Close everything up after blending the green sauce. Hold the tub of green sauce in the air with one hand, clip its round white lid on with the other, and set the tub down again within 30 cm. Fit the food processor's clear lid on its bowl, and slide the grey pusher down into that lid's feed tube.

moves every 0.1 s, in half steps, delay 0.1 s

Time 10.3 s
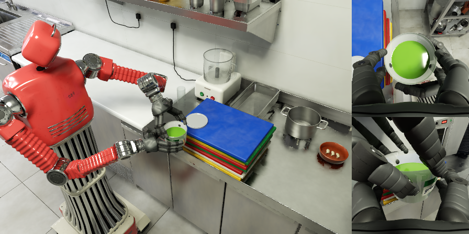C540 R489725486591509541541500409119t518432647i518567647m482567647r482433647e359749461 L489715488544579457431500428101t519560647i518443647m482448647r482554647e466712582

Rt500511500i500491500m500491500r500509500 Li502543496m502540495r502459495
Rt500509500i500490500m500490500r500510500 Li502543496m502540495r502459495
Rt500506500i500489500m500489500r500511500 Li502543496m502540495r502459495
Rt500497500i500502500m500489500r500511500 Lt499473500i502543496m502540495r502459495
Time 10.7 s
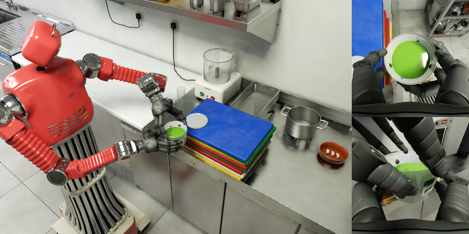C540 R489725486591509541541500409100t518444647i518560647m482557647r482444647e359749461 L489715488544579457431500428101t519560647i518443647m482448647r482554647e466712582

Rt500496500i500498500m500499500r500500499 Li502543496m502540495r502459495
Rt500508502i500483502m500486501r500513501 Li502543496m502540495r502459495
Rt500520502i500466500m500469499r500530499 Li502543496m502540495r502459495
Rt500527500i500456496m500458495r500541495 Li502543496m502540495r502459495
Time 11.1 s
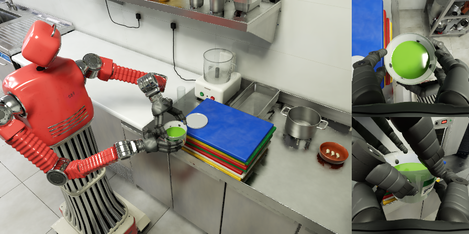C540 R489725486591509541541500409099t518443647i518558647m482555647r482447647e359749461 L489715488544579457431500428101t519560647i518443647m482448647r482554647e466712582

Rt500525499 Li502543496m502540495r502459495
Li502543496m502540495r502459495
Li502543496m502540495r502459495
Li502543496m502540495r502459495
Li502543496m502540495r502459495
Li502543496m502540495r502459495
Li502543496m502540495r502459495
Lt499486502i501522501m501521500r501479500
Lt500501500i500500501m500500501r500500501
Li500499500m500499500r500501500
L499498502
R498496501 Lt500501500i500501500r500500499
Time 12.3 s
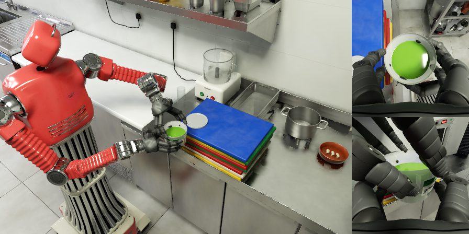C540 R489725486591509541541500409097t518445647i518557647m482554647r482448647e359749461 L489715488544579457431500428106t519562647i518440647m482445647r482556647e466712582

Li500500501m500500501r500501500
L498496499t500504500i500496500m500496500r500504500
Lt500506500i500492500m500488500r500510501
Lt500503499m500490499r500509500
Li500497500r500504500
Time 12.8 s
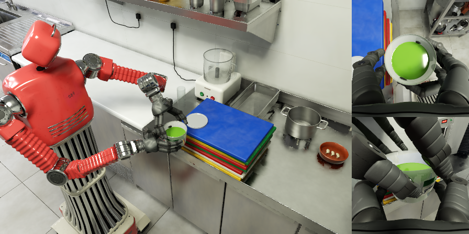C540 R489725486591509541541500409097t518444647i518557647m482554647r482448647e359750461 L489715488545579457431500428114t519566647i518436647m482440647r482562647e466712582

Lt500499500i500501500
hold
L494482507e501500496
L485452514e509482492
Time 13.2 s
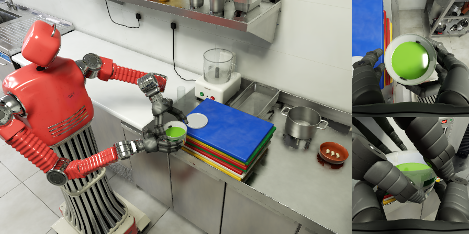C540 R489725486591509541541500409097t518444647i518557647m482554647r482448647e359750461 L489715488544579457431500428117t519567647i518434647m482434646r482566647e466712582

L486428525505504504500e522442509
L498420541512508508500e527406527
L515434553519512514500e521400540
L531462555524516518500e512412543
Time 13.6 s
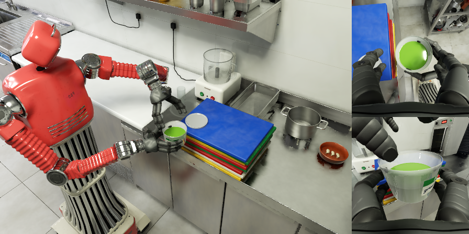C540 R489725486591509541541500409097t518444647i518557647m482554647r482448647e359749461 L488701494540582460428501430117t519567647i518434647m482434646r482566647e470701584

L543484553527518521500e506428535
L547494552527518521500e502444520
L546494549528518519500e502446513
L545496551528520519500e502446507
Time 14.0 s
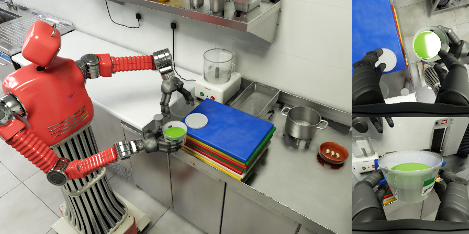C540 R489725486591509541541500409097t518444647i518557647m482554647r482448647e359750461 L497699506523594473419503441117t519567647i518434647m482434646r482566647e472686591

L545498551528518519500e503452497
Re499496502 L547502552528518519500e503458490
L548522554526516516500e501468496
Re498496499 L548548554521514513500e498476508
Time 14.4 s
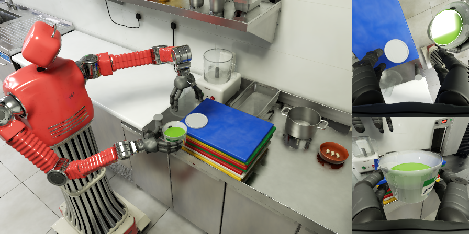C540 R489725486591509541541500409097t518444647i518557647m482554647r482448647e359750461 L506700517506599491412501453117t519567647i518434647m482434646r482566647e472675591

L543566551514510508500e495500515
L532566539507504504500e498512514
L522560525
L515550519
